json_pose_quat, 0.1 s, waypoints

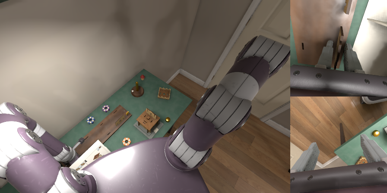R 226 -507 1050, 0 0 -100, 0 100 0, 94. L 262 298 853, 1 1 -100, -87 -49 -1, 28. Base. Camera 7 -24 1751, 51 -18 -84, -34 -94 0
{"right": {"position": [0.226, -0.507, 1.050], "rotation": [0.001, 0.000, -1.000, -0.001], "gripper": 0.094}, "left": {"position": [0.262, 0.298, 0.853], "rotation": [0.004, -0.862, 0.506, -0.002], "gripper": 0.028}, "base": [0.000, 0.000, 0.000]}

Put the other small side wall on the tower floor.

{"right": {"position": [0.226, -0.506, 1.051]}, "left": {"rotation": [0.006, -0.859, 0.513, -0.003], "gripper": 0.000}, "base": [0.000, 0.000, -0.001]}
